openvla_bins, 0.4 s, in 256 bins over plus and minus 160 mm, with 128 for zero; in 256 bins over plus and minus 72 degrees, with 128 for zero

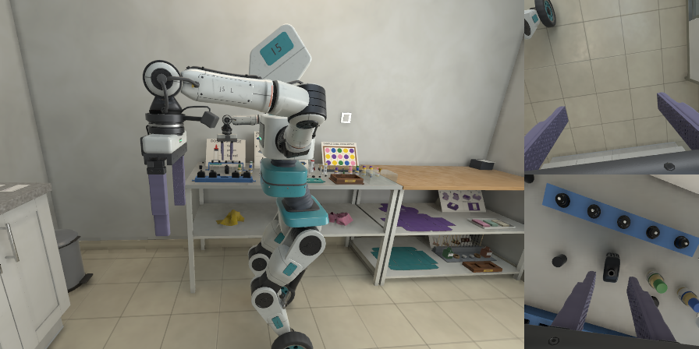R -240 -111 1654, -4 96 27, 96 -4 28, 45. L -187 80 506, -4 96 28, 10 28 -96, 128. Base. Camera 469, 4 -96 -28

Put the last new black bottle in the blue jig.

127 156 137 128 128 128 91 128 128 128 128 128 128 255 128 128 128
